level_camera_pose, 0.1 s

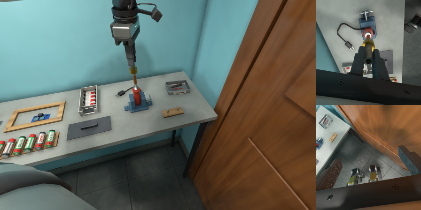R 263 -79 30, 21 87 45, 90 0 -43, 110. L -87 249 450, 0 100 0, -12 0 -99, 15. Base. Head 25 46. Camera 475, 0 72 70, 100 0 0
R566480258521587545590500457110 L478562363500600500488500401015 B500500500 E500500

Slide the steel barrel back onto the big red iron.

L478568363500600500489500401000
